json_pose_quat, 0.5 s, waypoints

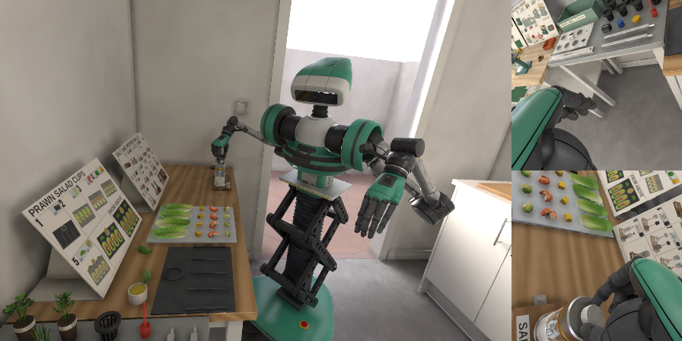R 134 -490 952, 0 0 -100, 97 23 0, 11, tips 15 29 125, 16 64 126, 6 44 72, -10 41 63, -21 40 58. L 371 386 1064, 0 0 -100, -100 0 0, 96, tips 15 12 123, 21 -106 124, 4 -106 125, -13 -107 122, -28 -104 102. Base. Camera 1052 570 1397, -71 -62 -33, -68 73 10
{"right": {"position": [0.134, -0.490, 0.952], "rotation": [0.001, 0.620, 0.784, 0.001], "gripper": 0.011, "thumb": [0.015, 0.029, 0.125], "index": [0.016, 0.064, 0.126], "middle": [0.006, 0.044, 0.072], "ring": [-0.010, 0.041, 0.063], "little": [-0.021, 0.040, 0.058]}, "left": {"position": [0.371, 0.386, 1.064], "rotation": [0.000, 0.707, -0.707, 0.000], "gripper": 0.096, "thumb": [0.015, 0.012, 0.123], "index": [0.021, -0.106, 0.124], "middle": [0.004, -0.106, 0.125], "ring": [-0.013, -0.107, 0.122], "little": [-0.028, -0.104, 0.102]}, "base": [0.000, 0.000, 0.000]}

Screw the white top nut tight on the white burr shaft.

{"right": {"position": [0.133, -0.490, 0.953], "rotation": [0.000, 0.626, 0.780, 0.003], "gripper": 0.009, "thumb": [-0.001, 0.031, 0.125], "index": [0.031, 0.062, 0.126]}, "base": [0.000, 0.000, -0.001]}
